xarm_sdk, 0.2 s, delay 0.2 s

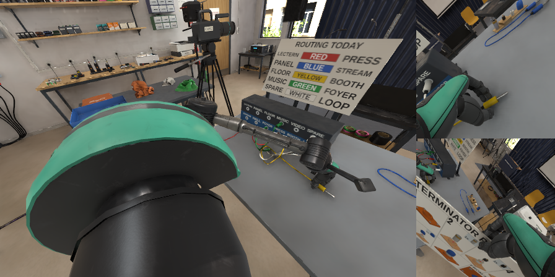R 582 -330 373, -6 0 -100, 71 70 -4, 0, tips 16 40 125, 23 52 126, 4 51 123, -13 49 122, -27 49 108. L 497 215 15, 1 -3 -100, -99 -13 -1, 19, tips 14 -29 125, 24 -62 126, 6 -64 126, -10 -40 66, -21 -39 60. Base. Head 69 37. Camera 72 81 480, 23 74 -63, 93 -36 -9
right.set_servo_cartesian([581.6, -330.3, 372.5, -177.5, -2.5, 134.5])
right.set_gripper_position(0)
right.move_thumb(15.7, 40.0, 124.6)
right.move_index(22.7, 52.4, 126.1)
right.move_middle(4.2, 51.2, 123.1)
right.move_ring(-12.6, 48.9, 121.8)
right.move_little(-27.2, 49.5, 108.4)
left.set_servo_cartesian([496.8, 214.7, 15.2, -179.6, -2.0, -82.3])
left.set_gripper_position(172)
left.move_thumb(14.3, -28.6, 124.9)
left.move_index(24.2, -62.2, 125.8)
left.move_middle(6.4, -63.8, 125.7)
left.move_ring(-9.7, -40.1, 66.2)
left.move_little(-21.4, -39.0, 59.8)
base.move(0.0, 0.0, 0.0)
head.move(69.0, 37.3)

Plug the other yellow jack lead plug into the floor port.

right.set_servo_cartesian([581.8, -330.0, 373.3, -177.5, -2.5, 134.5])
right.move_thumb(14.7, 73.2, 107.5)
right.move_index(18.2, 30.5, 115.1)
right.move_middle(4.6, 43.3, 118.3)
right.move_ring(-11.3, 45.1, 120.1)
right.move_little(-27.3, 49.4, 108.3)
left.set_servo_cartesian([496.3, 214.0, 13.1, -179.7, -2.0, -82.3])
left.set_gripper_position(0)
left.move_thumb(15.1, -36.7, 124.9)
left.move_index(23.3, -53.9, 125.4)
left.move_middle(6.4, -54.7, 125.5)
left.move_ring(-10.5, -40.2, 65.9)
left.move_little(-21.1, -39.0, 60.3)
head.move(68.9, 37.3)
